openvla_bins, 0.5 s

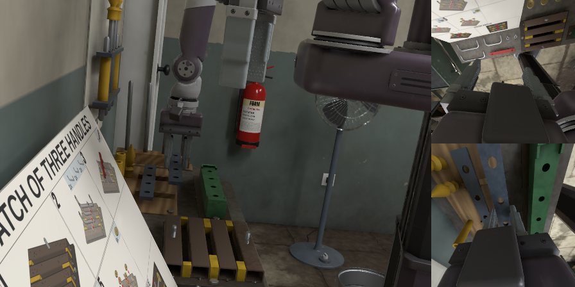R -93 45 1164, -13 97 22, 99 11 12, 30. L 34 -82 588, -14 96 23, 29 -18 94, 94. Camera 386, 13 -97 -23

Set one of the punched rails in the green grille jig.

191 134 122 128 128 128 0 128 128 128 128 128 128 255
